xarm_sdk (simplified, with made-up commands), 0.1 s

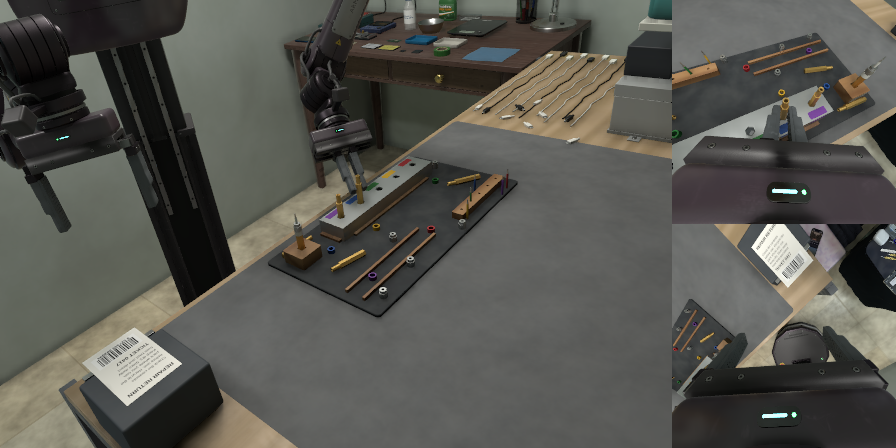R 460 -53 221, 16 7 -99, -16 -98 -10, 110. L 306 341 66, 77 1 -64, 1 -100 1, 10. Base. Camera 1133 91 539, -82 20 -54, 31 94 -13
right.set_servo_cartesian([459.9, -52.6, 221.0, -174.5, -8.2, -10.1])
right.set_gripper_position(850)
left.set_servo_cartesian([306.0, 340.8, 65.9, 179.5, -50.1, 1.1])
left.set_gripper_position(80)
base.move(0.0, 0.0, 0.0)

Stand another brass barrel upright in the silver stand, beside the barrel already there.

left.set_servo_cartesian([305.7, 341.0, 61.1, 179.6, -50.1, 1.1])
left.set_gripper_position(3)
